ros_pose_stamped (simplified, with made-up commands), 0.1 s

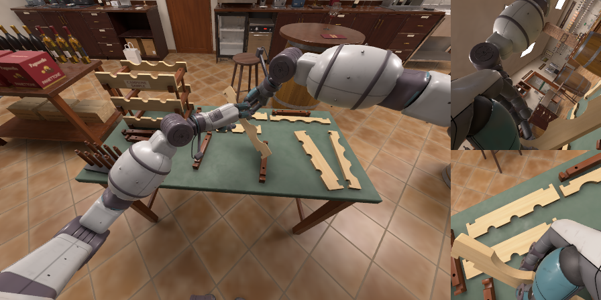R 771 -13 190, -18 73 -66, 62 -43 -65, 8, tips 22 42 152, 31 70 154, 6 72 154. L 688 -10 207, 64 -45 -62, -15 72 -68, 49, tips 22 -23 153, 30 -92 155, 6 -92 154. Base. Head 5 50. Camera 210 7 594, 64 5 -77, 8 -100 0
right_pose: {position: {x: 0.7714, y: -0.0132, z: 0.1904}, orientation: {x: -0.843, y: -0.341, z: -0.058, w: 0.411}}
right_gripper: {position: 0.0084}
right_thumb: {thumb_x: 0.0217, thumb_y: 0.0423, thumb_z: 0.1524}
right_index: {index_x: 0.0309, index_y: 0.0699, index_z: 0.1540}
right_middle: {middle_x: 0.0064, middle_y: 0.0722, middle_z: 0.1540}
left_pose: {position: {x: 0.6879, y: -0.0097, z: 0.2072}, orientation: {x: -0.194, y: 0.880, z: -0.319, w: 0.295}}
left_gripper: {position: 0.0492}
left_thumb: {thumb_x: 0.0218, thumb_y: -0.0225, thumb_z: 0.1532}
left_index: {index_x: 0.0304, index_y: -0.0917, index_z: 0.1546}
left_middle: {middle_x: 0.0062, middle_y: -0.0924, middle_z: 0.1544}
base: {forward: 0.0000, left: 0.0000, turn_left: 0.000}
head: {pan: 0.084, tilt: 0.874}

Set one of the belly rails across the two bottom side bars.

right_pose: {position: {x: 0.7716, y: -0.0136, z: 0.1903}, orientation: {x: -0.844, y: -0.341, z: -0.057, w: 0.411}}
right_gripper: {position: 0.0000}
right_thumb: {thumb_x: 0.0246, thumb_y: 0.0675, thumb_z: 0.1430}
right_index: {index_x: 0.0295, index_y: 0.0532, index_z: 0.1469}
right_middle: {middle_x: 0.0060, middle_y: 0.0637, middle_z: 0.1503}
left_pose: {position: {x: 0.6851, y: -0.0076, z: 0.2111}, orientation: {x: -0.193, y: 0.880, z: -0.319, w: 0.295}}
left_gripper: {position: 0.0487}
left_thumb: {thumb_x: 0.0216, thumb_y: -0.0228, thumb_z: 0.1532}
left_index: {index_x: 0.0303, index_y: -0.0918, index_z: 0.1546}
left_middle: {middle_x: 0.0062, middle_y: -0.0922, middle_z: 0.1543}
base: {forward: 0.0000, left: -0.0001, turn_left: 0.000}
head: {pan: 0.082, tilt: 0.873}
